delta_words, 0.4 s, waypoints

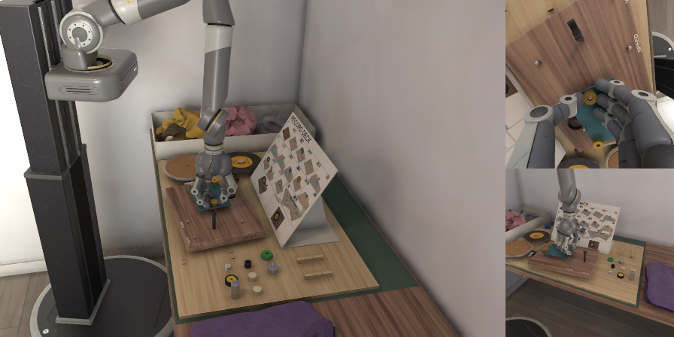R -95 862 1290, 0 100 0, -99 0 15, 20, tips 0 -22 175, 30 18 177, 0 22 178, -30 17 177. Base. Camera 959, 2 50 87, 100 -3 0

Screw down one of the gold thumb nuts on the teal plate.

R near 1 tipaway 0 open 6t500497500i500503500m500503500r500503500 B501500500
